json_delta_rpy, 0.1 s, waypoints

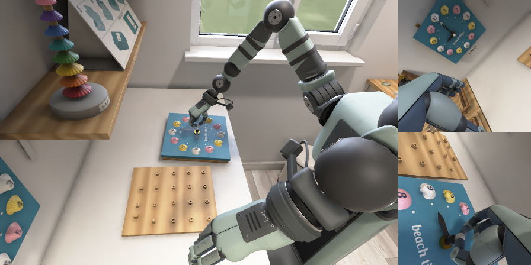R 450 -378 74, 1 0 -100, 97 26 1, 2, tips 15 28 90, 16 48 92, 5 37 53, -9 35 47. L 527 194 334, 0 0 -100, -100 0 0, 81, tips 13 10 103, 18 -89 104, 3 -89 105, -11 -90 102. Base. Camera 615 303 672, -19 -72 -67, -98 19 7

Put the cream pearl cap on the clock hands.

{"right": {"position": {"x": 2.4, "y": -0.5, "z": -2.5}, "grip": 0.01, "thumb": {"thumb_x": 0.6, "thumb_y": 5.6, "thumb_z": -2.8}, "index": {"index_x": 0.7, "index_y": -5.6, "index_z": -2.7}, "middle": {"middle_x": 0.0, "middle_y": 0.1, "middle_z": 0.0}, "ring": {"ring_x": 0.0, "ring_y": 0.0, "ring_z": -0.1}}, "left": {"position": {"x": -0.2, "y": -0.2, "z": 0.1}, "rotation": {"roll": 0.0, "pitch": -0.1, "yaw": 0.0}}, "base": {"forward": 0.0, "left": 0.2, "turn_left": 0.0}}
